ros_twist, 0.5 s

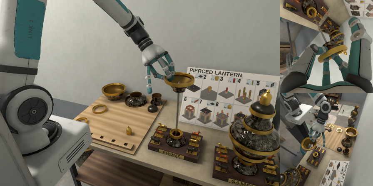R 482 -267 327, -18 -64 -75, -21 -72 66, 0, tips 0 -6 144, 89 -29 145, 5 7 145, -5 7 145, -96 -31 143. Base. Camera -187 -435 641, 80 36 -48, 38 -92 -5

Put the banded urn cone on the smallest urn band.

twist: {linear: {x: 0.000, y: -0.001, z: -0.229}, angular: {x: 0.00, y: 0.00, z: 0.00}}
gripper: {position: 0.018}
thumb: {thumb_x: 0.000, thumb_y: 0.000, thumb_z: 0.000}
index: {index_x: 0.000, index_y: 0.000, index_z: 0.000}
middle: {middle_x: 0.000, middle_y: 0.000, middle_z: 0.000}
ring: {ring_x: 0.000, ring_y: 0.000, ring_z: 0.000}
little: {little_x: 0.000, little_y: 0.000, little_z: 0.000}
cmd_vel: {linear: {x: 0.000, y: 0.000}, angular: {z: 0.000}}
